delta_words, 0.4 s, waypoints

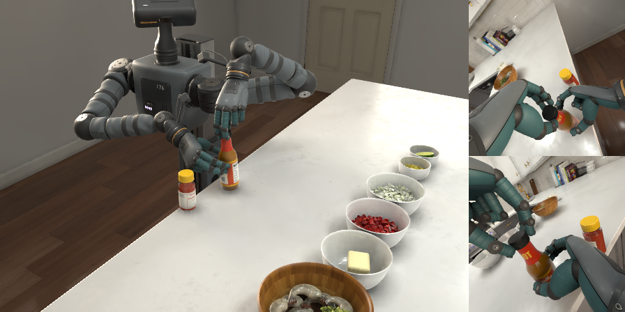R -24 603 1108, 91 42 -6, -7 -1 -100, 49, tips 17 13 125, 24 78 125, 7 78 125, -10 43 56, -22 42 51. L -22 513 1108, 0 100 0, 26 0 96, 27, tips 17 -25 125, 25 -67 126, 5 -66 125, -10 -43 56, -22 -42 51. Camera 684, 0 47 88, 100 0 0

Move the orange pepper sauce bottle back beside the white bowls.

R left 26 up 4 away 1 tipaway 0 open 22t499489499i500512500m500512500r500498508l501497507 L right 2 down 2 near 1 ccw 16 open 20t499510499i499489499m501489500r500501504l501502507
